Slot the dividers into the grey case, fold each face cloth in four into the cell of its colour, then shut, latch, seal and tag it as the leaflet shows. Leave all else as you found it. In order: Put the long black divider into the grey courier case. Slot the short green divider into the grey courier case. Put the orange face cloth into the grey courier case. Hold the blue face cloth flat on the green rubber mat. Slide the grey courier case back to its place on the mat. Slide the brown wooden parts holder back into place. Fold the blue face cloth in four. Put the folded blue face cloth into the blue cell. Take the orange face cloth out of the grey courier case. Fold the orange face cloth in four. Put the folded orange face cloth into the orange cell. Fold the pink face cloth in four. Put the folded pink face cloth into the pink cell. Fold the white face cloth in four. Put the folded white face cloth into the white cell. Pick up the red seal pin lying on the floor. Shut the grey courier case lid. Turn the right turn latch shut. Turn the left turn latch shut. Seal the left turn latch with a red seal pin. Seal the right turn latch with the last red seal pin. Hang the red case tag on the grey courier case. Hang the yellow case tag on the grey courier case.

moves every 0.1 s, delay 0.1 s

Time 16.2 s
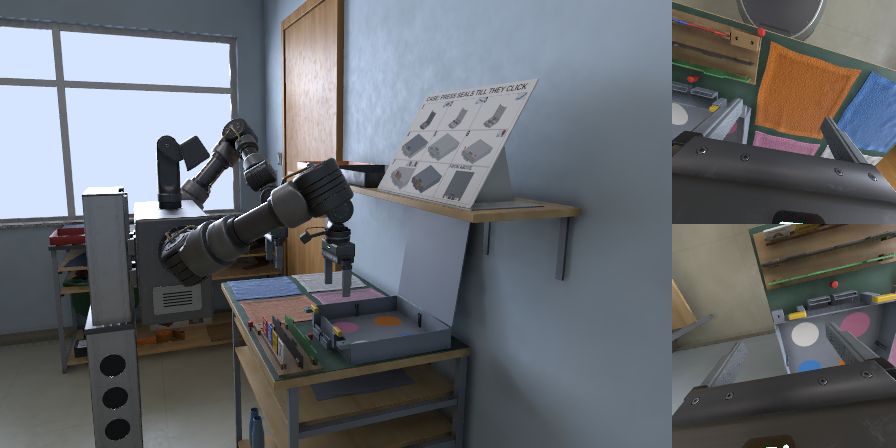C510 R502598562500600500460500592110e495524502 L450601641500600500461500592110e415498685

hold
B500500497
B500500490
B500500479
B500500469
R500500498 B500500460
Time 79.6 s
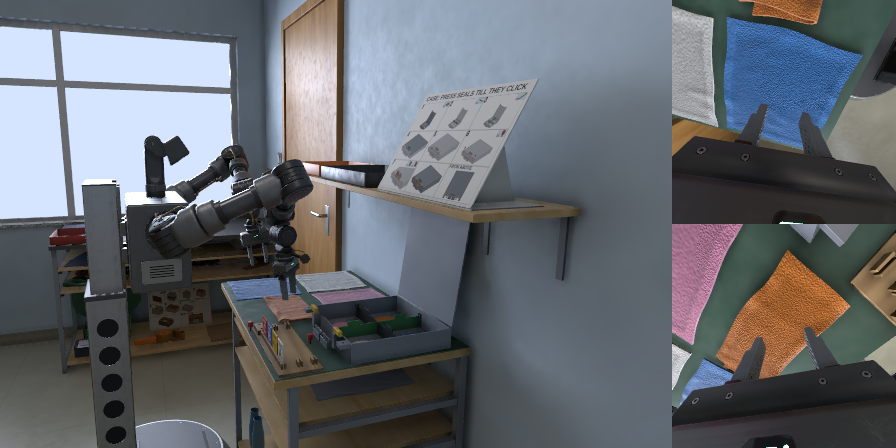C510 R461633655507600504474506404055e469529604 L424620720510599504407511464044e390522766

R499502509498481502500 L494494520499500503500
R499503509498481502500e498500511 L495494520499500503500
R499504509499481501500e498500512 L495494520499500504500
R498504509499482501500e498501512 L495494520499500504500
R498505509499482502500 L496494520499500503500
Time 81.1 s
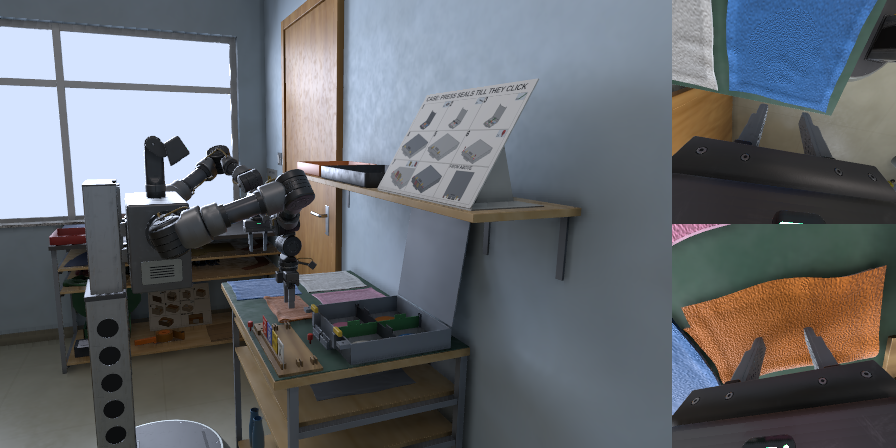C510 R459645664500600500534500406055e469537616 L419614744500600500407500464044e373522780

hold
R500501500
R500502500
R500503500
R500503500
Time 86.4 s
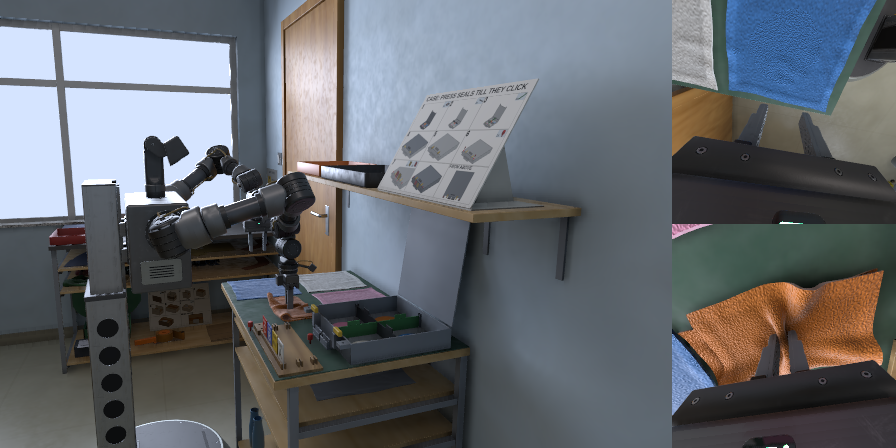C510 R459647664500600501534500406014e470539616 L419614744500600500407500464044e373522780

hold
hold
R500503500500500500540
R500503500500500500540
R500502500500500501540
R500502500500500501535
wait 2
R500503499
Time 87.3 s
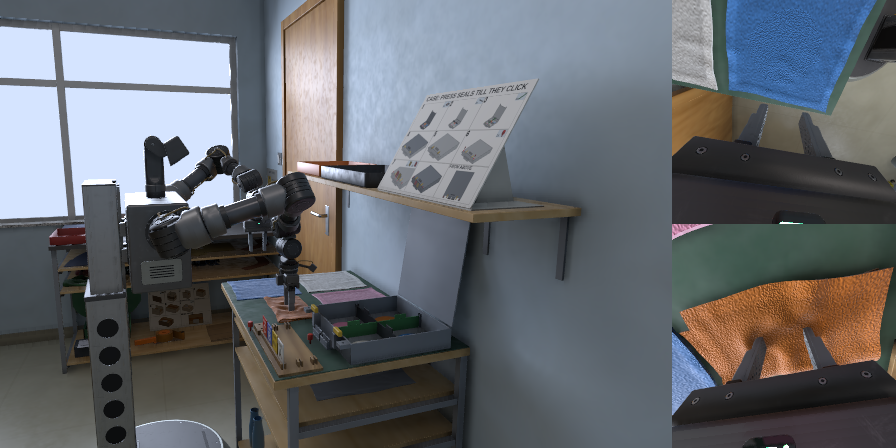C510 R459647664500600501534501406055e470539616 L419614744500600500407500464044e373522780

hold
hold
hold
hold
R500502499
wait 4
R499502499500499500500
R498502498499498500500
R498502498499498500500
R497502498500497500500
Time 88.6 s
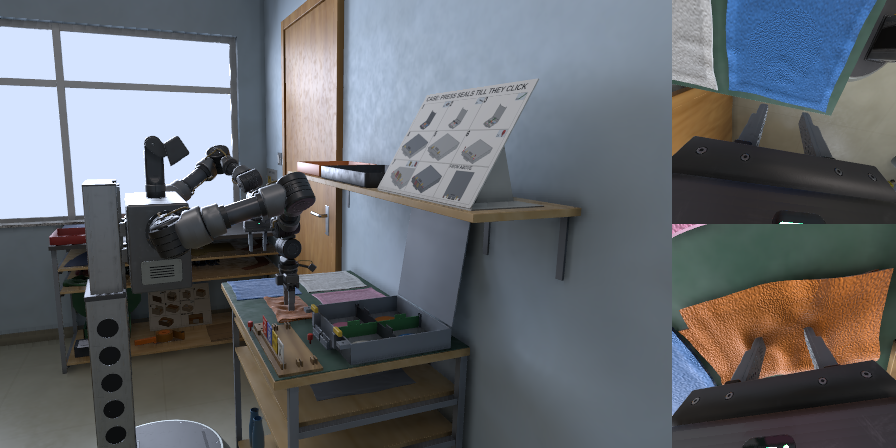C510 R459647664500600500536500407055e470539616 L419614744500600500407500464044e373522780

R496502498500497500500
R495502498500497501500
R495502498499497501500
R495502498499497501500
R495502498500497501500
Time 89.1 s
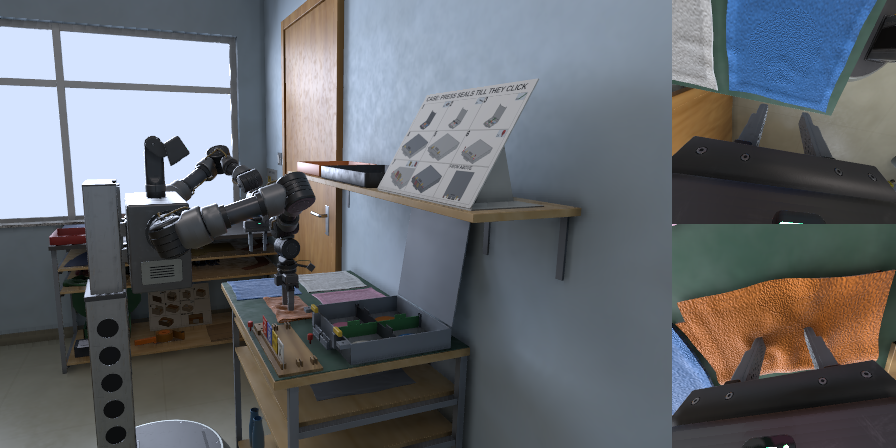C510 R458647664501600500541500409055e470539617 L419614744500600500407500464044e373522780

R496502498500498501500
hold
R497502499
hold
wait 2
R497499499500499501497
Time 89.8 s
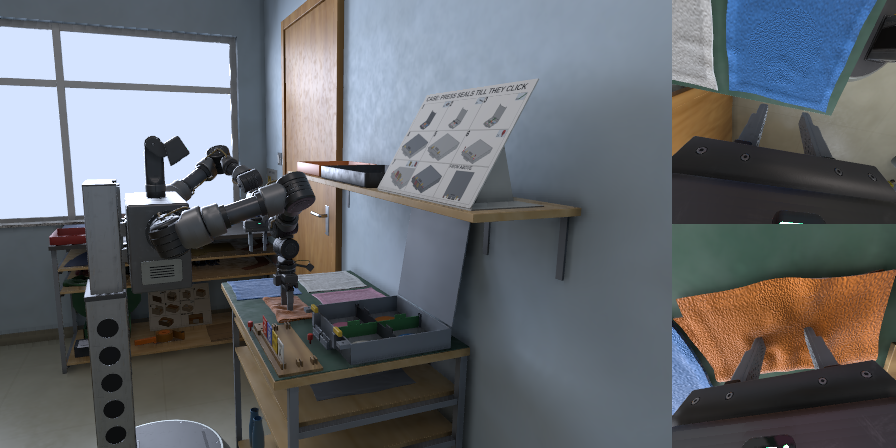C510 R457647664500600501542500409055e470539616 L419614744500600500407500464044e373522780

R497496499
R498491500
R498487503499501500500
R496488510499501499497
R493492518498502499500 L500500500
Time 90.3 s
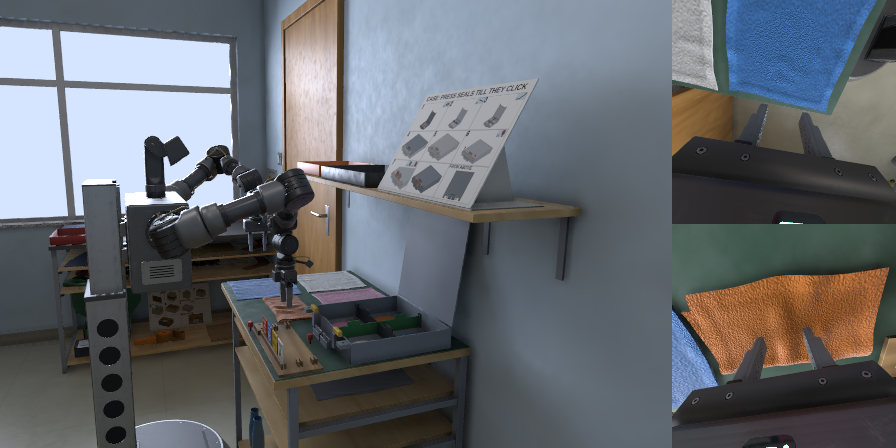C510 R456642665500600500542500409049e468536617 L419614744500600500407500464044e373522780

R491497523498502500497
R491499524498502500500
R491499524498502499497
R491499524498502499500
R490500524498502499497e487501528
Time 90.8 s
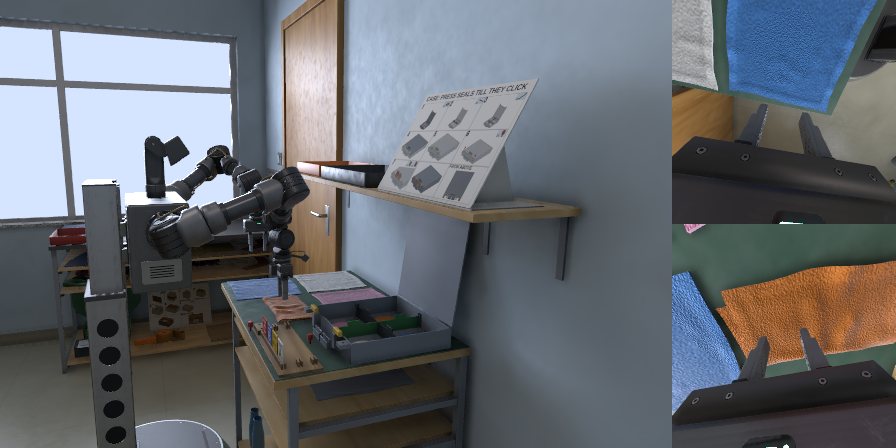C510 R451641677501600496539496408043e463536631 L419614744500600500407500464044e373522780

R491502523498502499500e487502526
R493506518499501500497e490505521
R495510513500501500500
R497510507
R498508503
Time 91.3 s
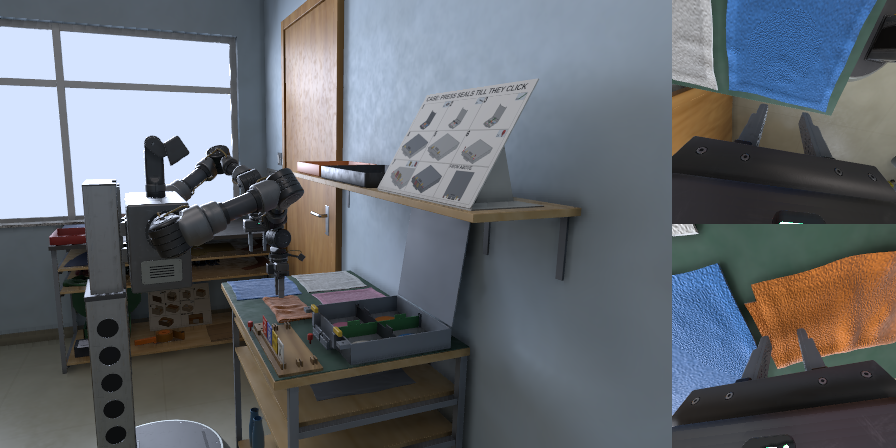C510 R448644686502600494536494407037e459538640 L419614744500600500407500464044e373522780

hold
hold
R500500500
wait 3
R500501500
R500503500
R501503500
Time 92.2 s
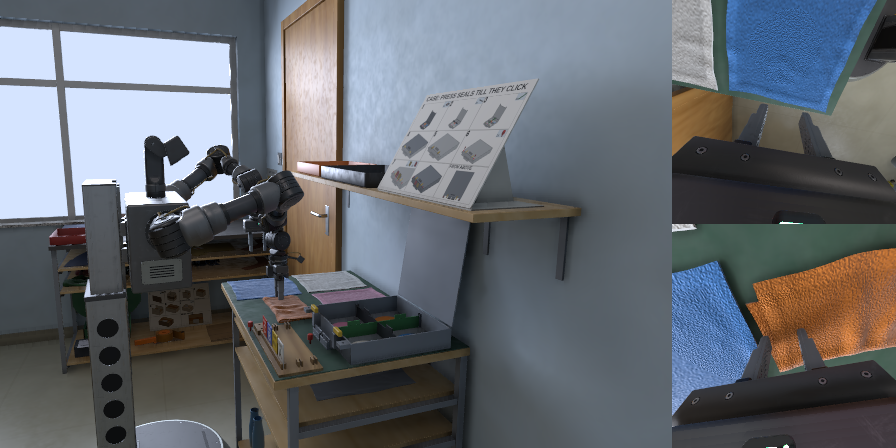C510 R448646686502600494536494407037e459540641 L419614744500600500407500464044e373522780

R501503499
R501503499
R501503499
R502503499
R502503499
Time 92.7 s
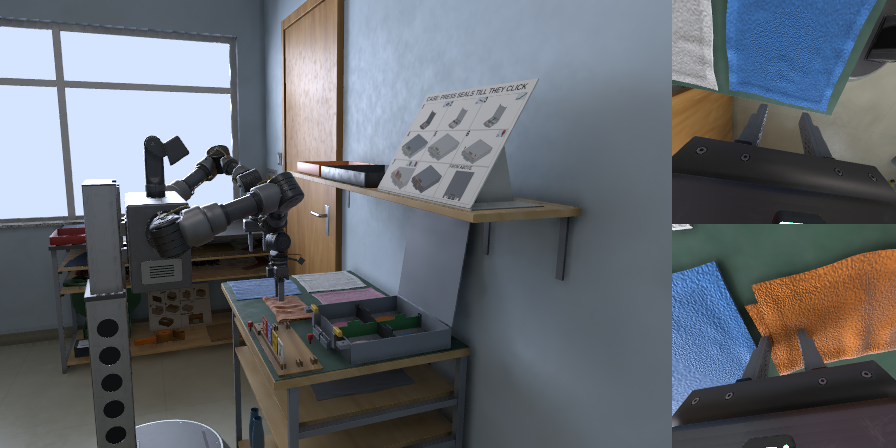C510 R448647686502600494537494407037e459541641 L419614744500600500407500464044e373522780

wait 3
R502503499500500500497
hold
R502502498499500499500
R503503498
R502503498499500499497
hold
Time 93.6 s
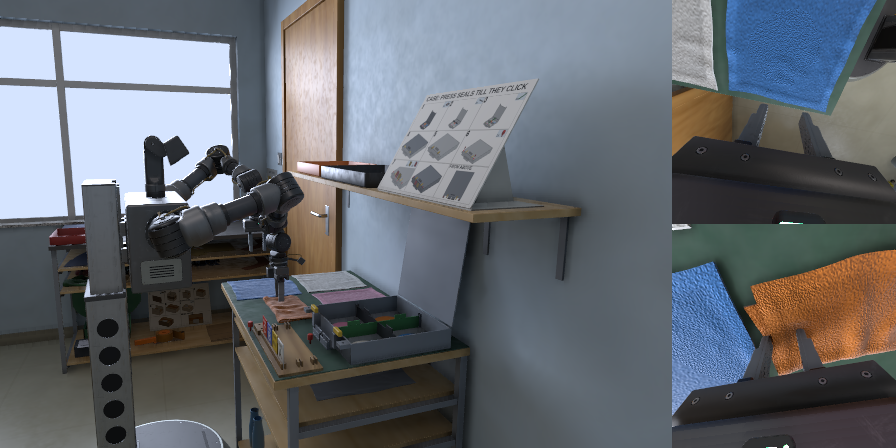C510 R448647686502600494537494407034e459541641 L419614744500600500407500464044e373522780

R502503498499500500497
hold
R502503498500500499497
hold
R502502498499500499497
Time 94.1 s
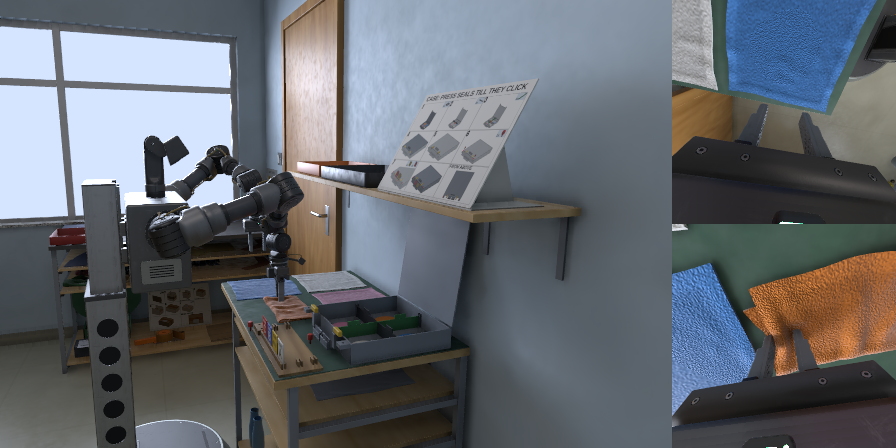C510 R449647685502600493537493407026e459541641 L419614744500600500407500464044e373522780

hold
R502503498499500500497
hold
R502503498500500499497
hold
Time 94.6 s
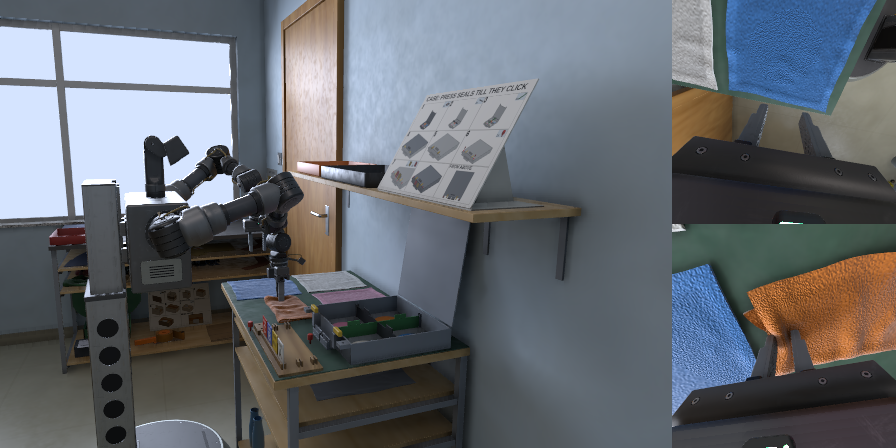C510 R449647685503600492537492407021e459541642 L419614744500600500407500464044e373522780

R502502498499501499497
hold
R501503498499500500497
hold
R501503498500500500497
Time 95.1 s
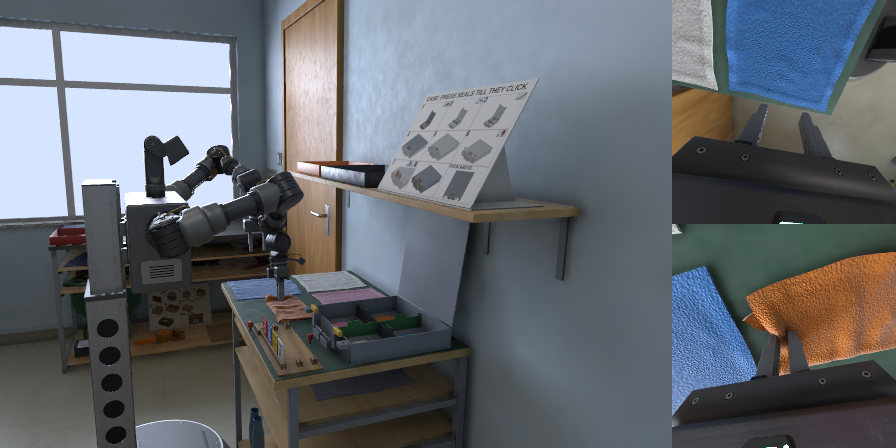C510 R449647684504600491536490407013e459541642 L419614744500600500407500464044e373522780

hold
R502503498499500499500
R502503497
hold
hold
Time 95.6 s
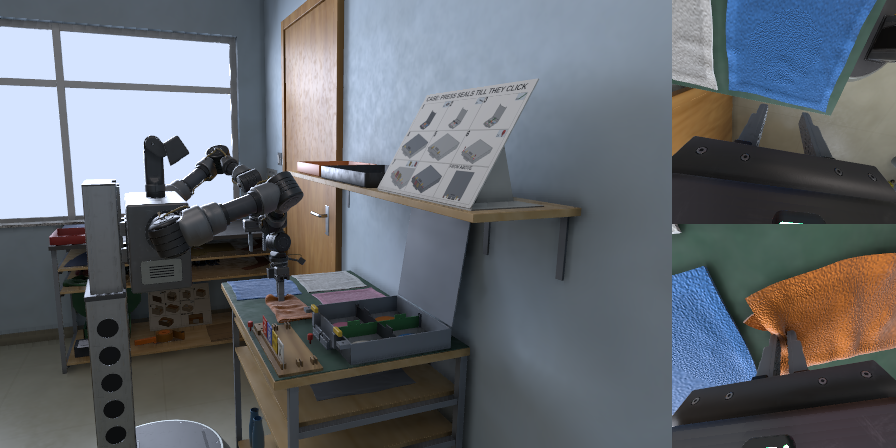C510 R449647684504599491536490407011e459541642 L418614744500600500407500464044e373522780

hold
R502500497499500500497
R502497497
R502492496500500500500
R502487495
R503482493501500500500
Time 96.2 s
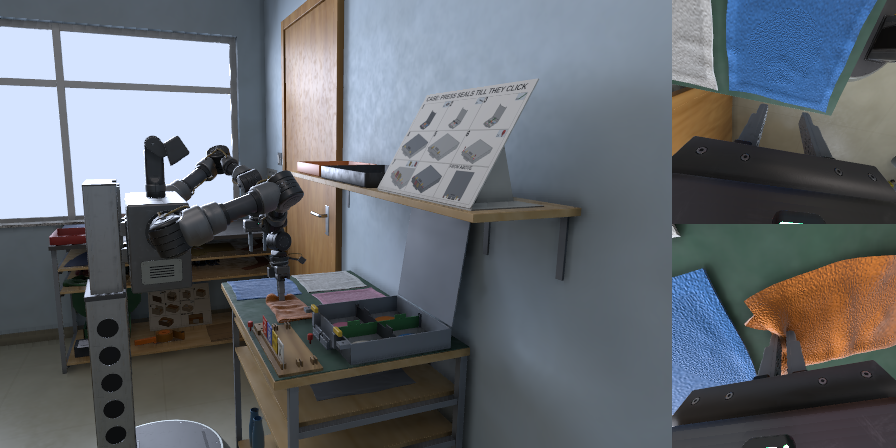C510 R450646683504599490536489407009e459539641 L419614744500600500407500464044e373522780

R504480492
R504480490502500501500
R505480489
R506481488502500501500
R506481488502500501500
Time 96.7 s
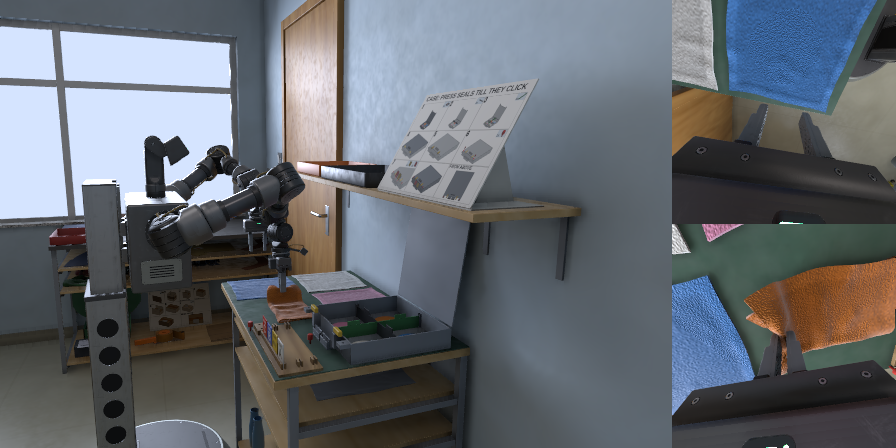C510 R452635678503600493536492407009e461531630 L419614744500600500407500464044e373522780

R506481487502500502500
R506481488502500501500
R506481488503500501500e501485477
R506481488503500501500
R506481487502500501500
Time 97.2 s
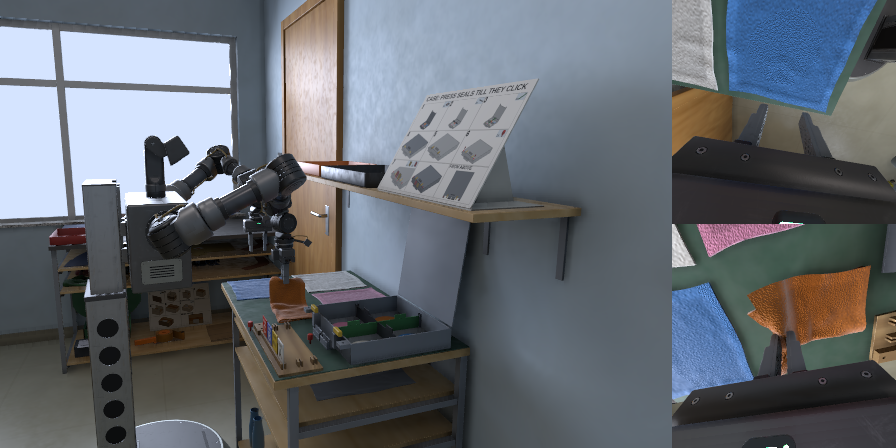C510 R456625671501600497536497407009e462523618 L419614744500600500407500464044e373522780

R506481488501500501500
R506481489501500501500
R505480489
R505479489
R505479489
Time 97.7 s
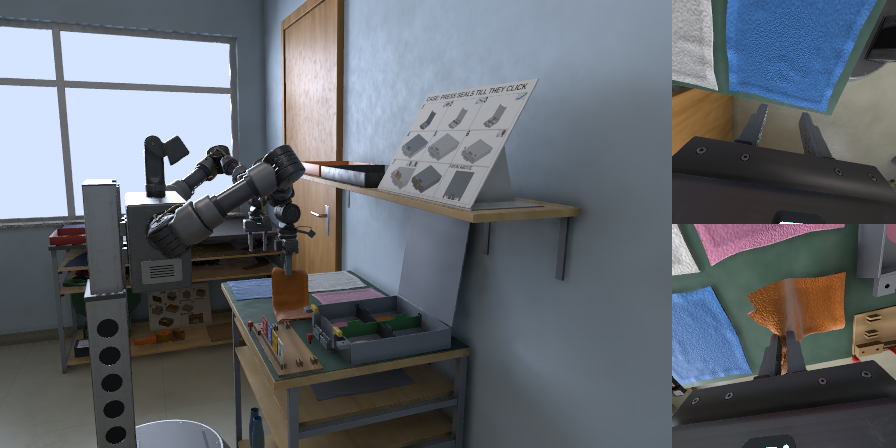C510 R458616666500600500536500407009e462519610 L419614744500600500407500464044e373522780

R505479490
R504481490
R504482491
R504484492e493489489
R503489494e494491493
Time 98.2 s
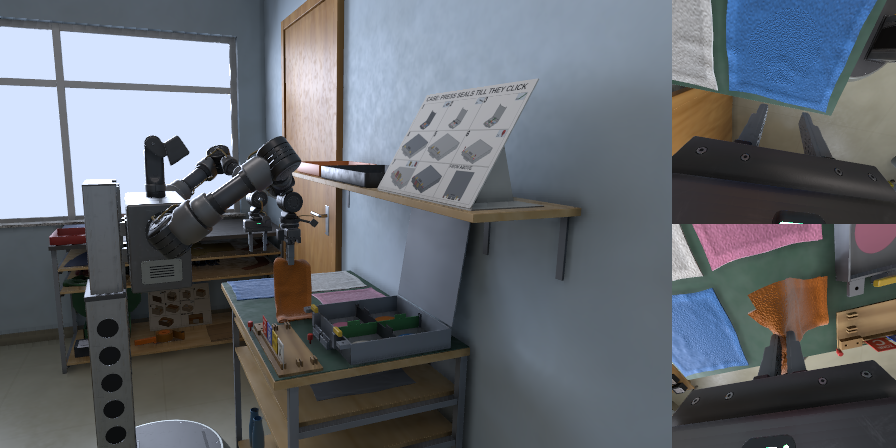C510 R461606661500600499536499407009e459513602 L419614744500600500407500464044e373522780

R502493496
hold
hold
R500500500
hold
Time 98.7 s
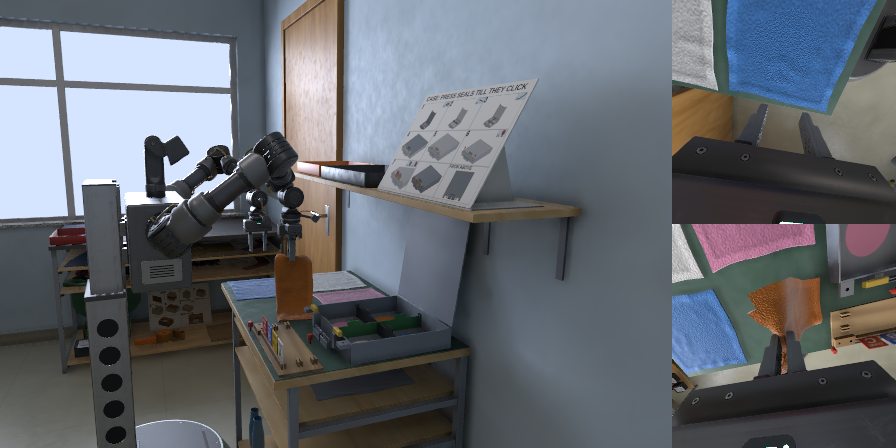C510 R462602659500600499536499407009e458510600 L419614744500600500407500464044e373522780

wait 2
R500497500501501500500
R501494500502501501500
R503488500504503501500
R504484499506504501500
R505479499507505502500
R506477499508506502500
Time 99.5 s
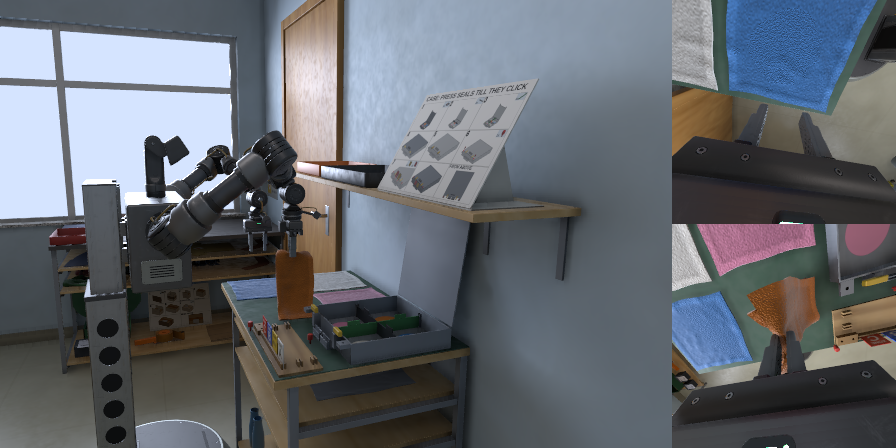C510 R463597659499600506532506405009e457509593 L419614744500600500407500464044e373522780

R507478500508507502500
R507482500508507501500
R507486501509508501500
R508489501509508500500
R508493501509509500500
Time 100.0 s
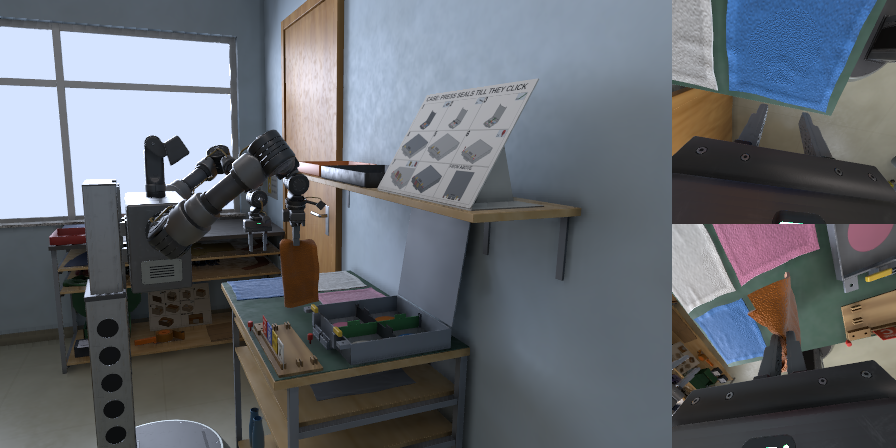C510 R467587659498598521519521404009e457510581 L419614744500600500407500464044e373522780

R508495502509509499500
R509497502510509499500
R509497502510509499500
R509497501510509499500
R509497501509510498500e500506483
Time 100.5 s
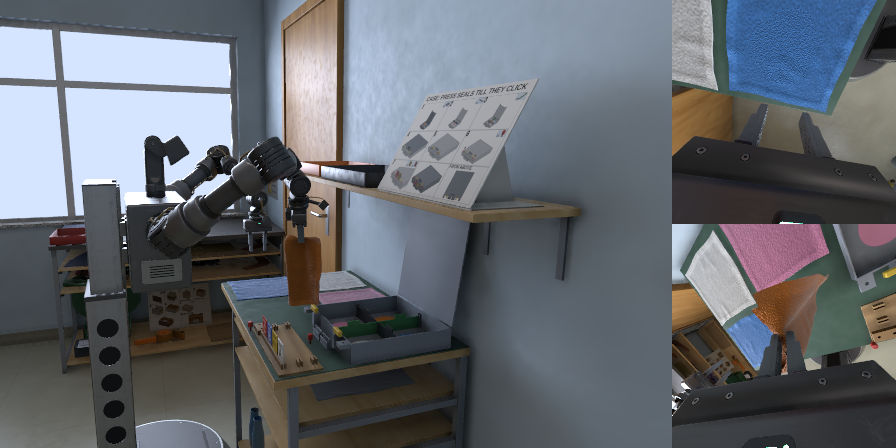C510 R471585660503593535505535407009e459514573 L419614744500600500407500464044e373522780

R509497502509510498500e499506484
R509497502510509498500
R509497502510509499500
R510497501510509499500
R510497501510509499500
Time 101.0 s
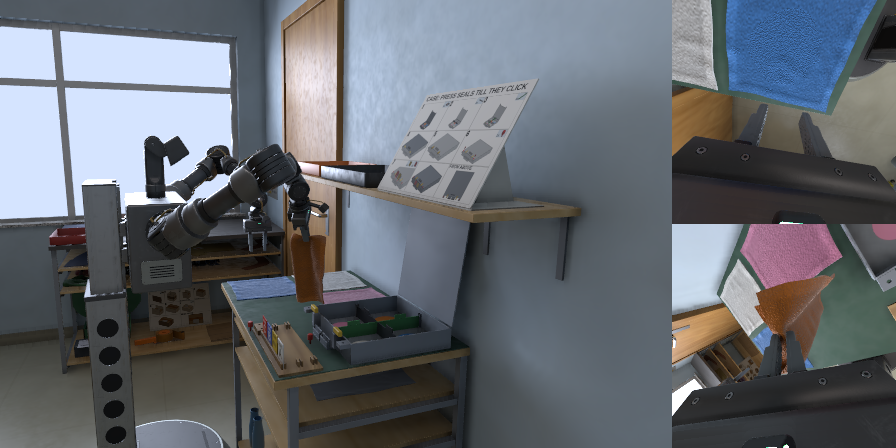C510 R476584661514585551490552415009e459520563 L419614744500600500407500464044e373522780

R509497501509509498500
R509496501509509498500
R509496501509509499500
R510496501510510499500
R510497501510510498500
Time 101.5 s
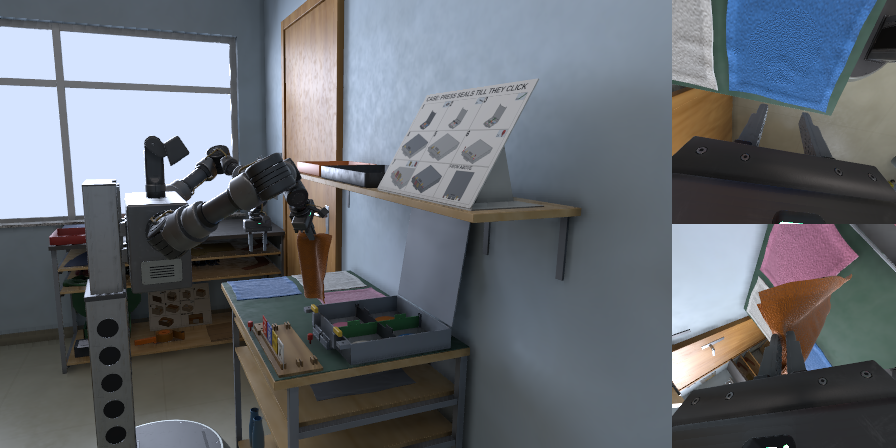C510 R481582661524576560479564426009e460524558 L419614744500600500407500464044e373522780

R510497500509509498500
R511496500509509498500
R512496499508510497500
R514497499508510496500e500503497
R516497498507510495500
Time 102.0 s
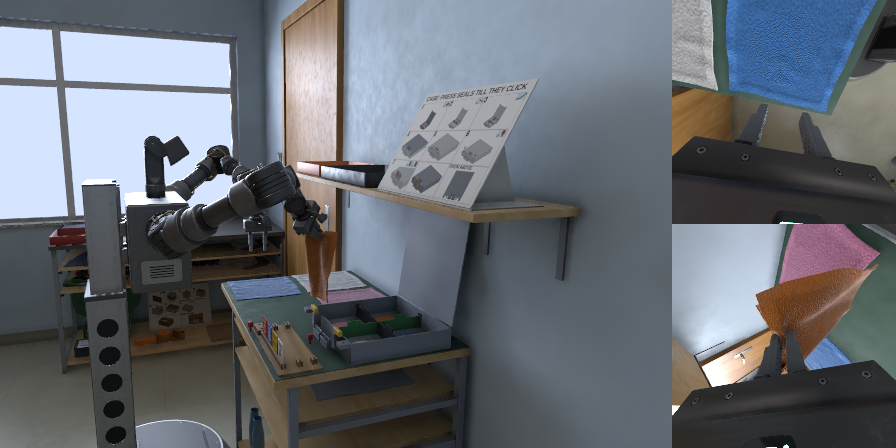C510 R487580661539564566470577444009e460528554 L419614744500600500407500464044e373522780

R517497497507510495500
R518497497506510494500
R518497497506510494500
R518497496506511494500
R518497496506511494500
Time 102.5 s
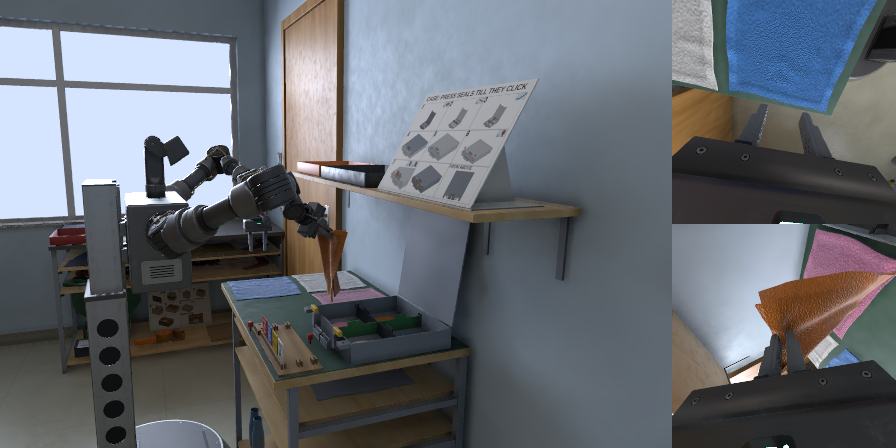C510 R496579660555553565469585458009e461530554 L419614744500600500407500464044e373522780

R518496496505511494500
R518496496505510494500
R518496496506510494500
R519497496506511494500
R519497495506511494500
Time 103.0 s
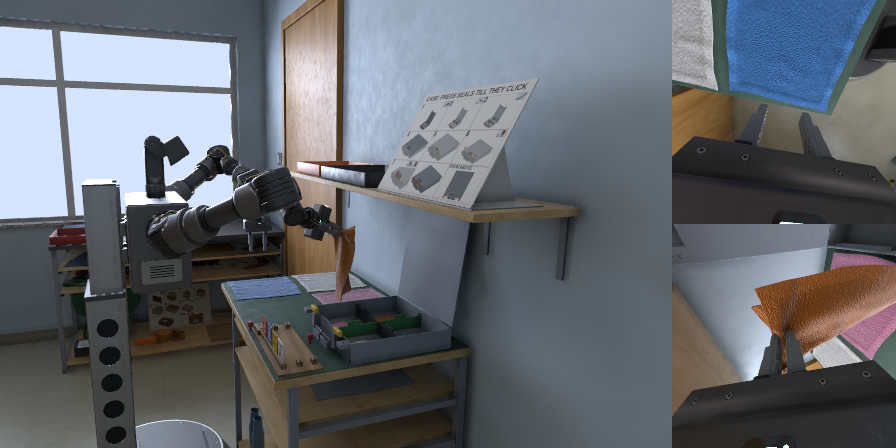C510 R505577658571540558471592472009e464532557 L419614744500600500407500464044e373522780

R518497495505510494500e504498512
R518497494505509494500
R519496493505508494500
R520498491504507495500
R521499490503506496500
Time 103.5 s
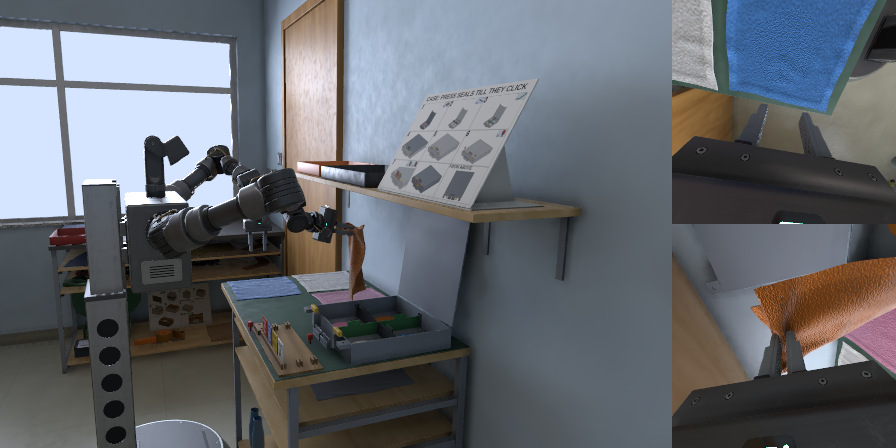C510 R516576655584526547478597487009e466534561 L419614744500600500407500464044e373522780

R521499489502504497500
R522500488501503498500
R523499487501502498500
R522500487501502498500e498511486
R522499486501502497500e497508487
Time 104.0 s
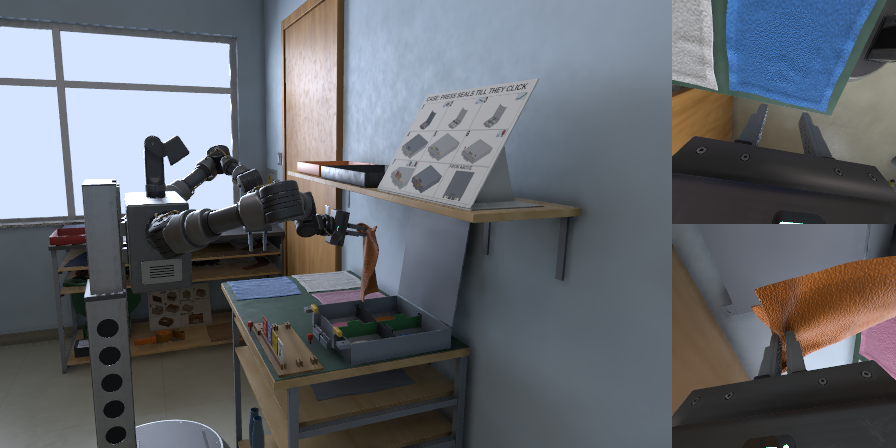C510 R528575649588521542481598491009e467541555 L419614744500600500407500464044e373522780

R522499487501502497500e498509489
R523500487
R523500488501501498500
R522500487501502498500
R521501488501502498500
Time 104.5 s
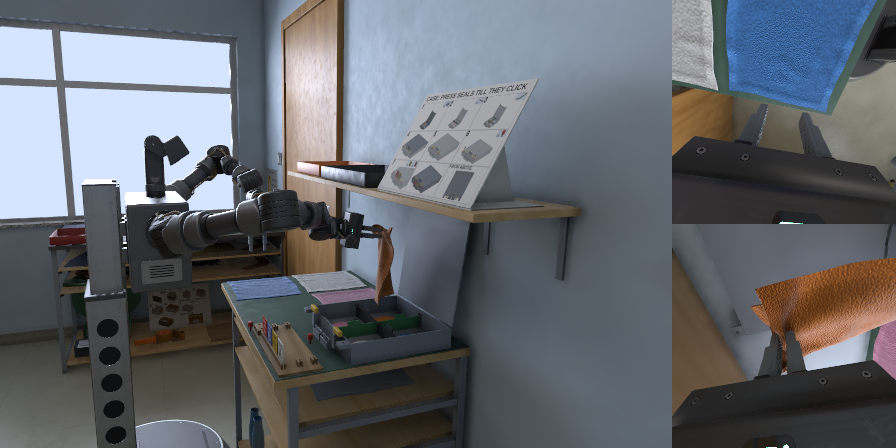C510 R540575643590517539485599493008e466545551 L419614744500600500407500464044e373522780

R521503491
R521506493500501500500
R519510496500501501500
R518512499500501502500
R515514502499500502500
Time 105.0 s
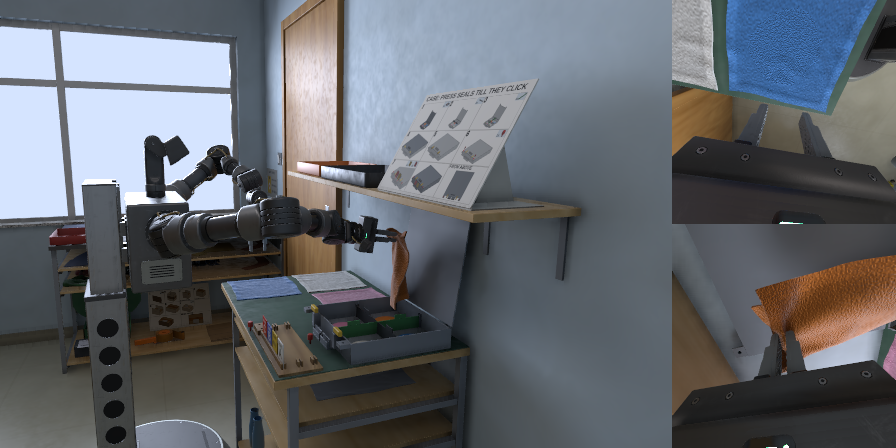C510 R550578639591516538485599494008e467548551 L419614744500600500407500464044e373522780

R512513504499500503500e506500513
R508510504499500502500
R505505503499500501500
R502503501
hold
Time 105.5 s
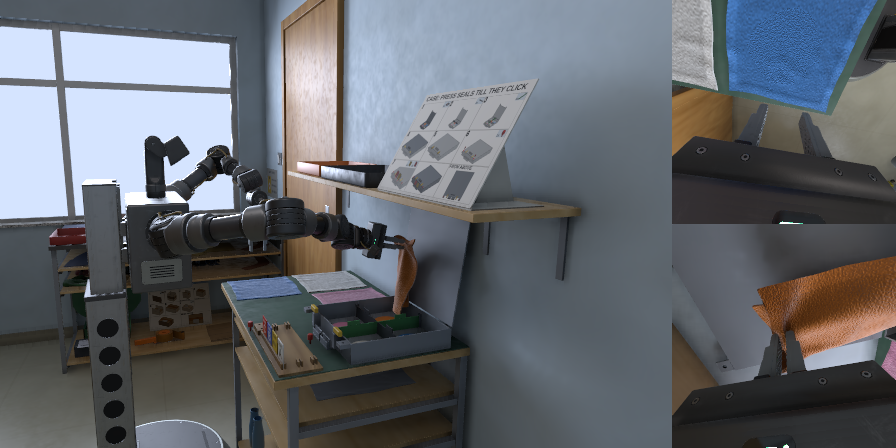C510 R556584641591520537481598492008e469549556 L419614744500600500407500464044e373522780

hold
hold
hold
hold
hold
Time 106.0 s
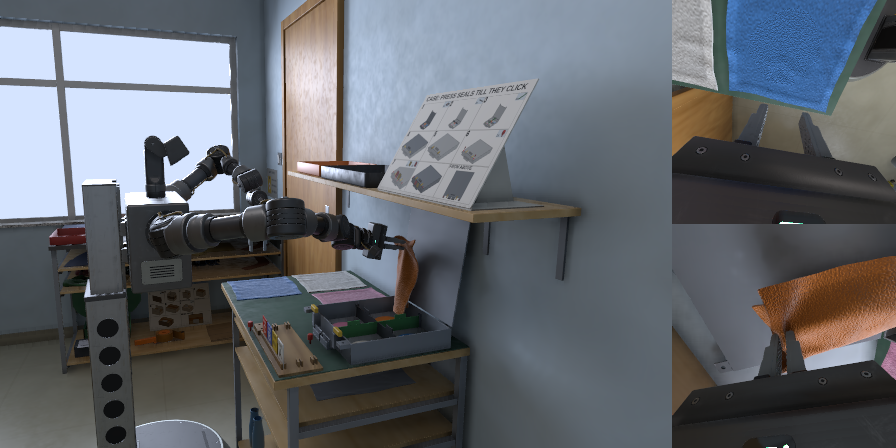C510 R556584641591520537481598492008e469549556 L419614744500600500407500464044e373522780

hold
hold
hold
hold
R501501500500500501500
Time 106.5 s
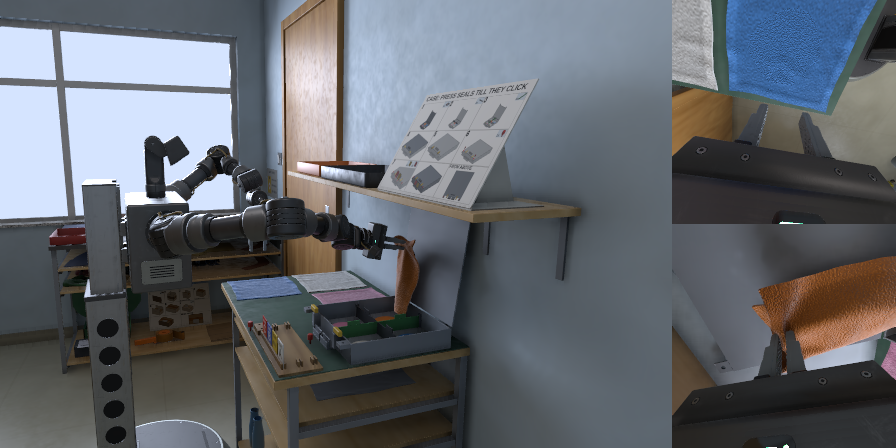C510 R556584641591520537481598492008e469549556 L419614744500600500407500464044e373522780

R502503500
R503505501499500503500
R503508501498500504500
R501510500498501505500
R498512499498501505500
